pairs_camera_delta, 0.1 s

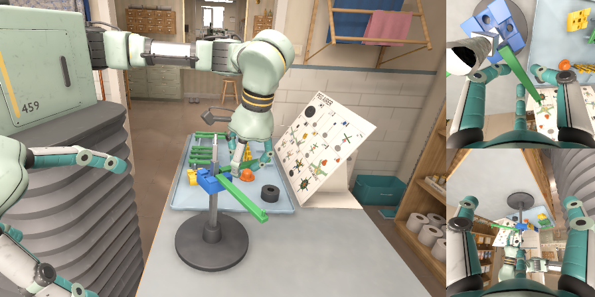R -167 87 273, 26 54 80, -51 -63 59, 142, tips 0 -82 147, 71 41 146, -71 41 146. L 43 38 567, -13 81 57, -57 -54 62, 39, tips 0 27 147, 24 -14 146, -24 -13 147. Base. Camera 471, 5 -90 -43

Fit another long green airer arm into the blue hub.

R: position x=+0 y=+0 z=+0 thumb thumb_x=+0 thumb_y=-1 thumb_z=+0 index index_x=+0 index_y=-1 index_z=+0 middle middle_x=+0 middle_y=+0 middle_z=+0 | L: position x=+1 y=+0 z=+1 rotation rx=+0.1 ry=+0.1 rz=+0.0 grip=+3 thumb thumb_x=+0 thumb_y=+0 thumb_z=+0 index index_x=+4 index_y=-2 index_z=+1 middle middle_x=+0 middle_y=+0 middle_z=+0
